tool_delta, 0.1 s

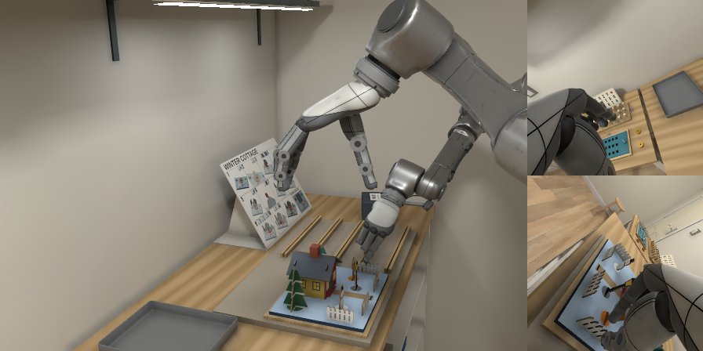R 253 581 1271, -35 93 12, -46 -6 -88, 5, tips 16 35 134, 17 66 136, 7 47 80, -11 44 71. L 85 216 741, 0 100 0, 99 0 -13, 104, tips 9 10 133, 25 -112 135, 6 -113 135, -11 -113 131. Base. Camera 1465, -1 27 96, 100 3 0

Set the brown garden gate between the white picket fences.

R496491490503502516499t500500500i500500500m500500500r500500499 L500500500500500500500 B500500500
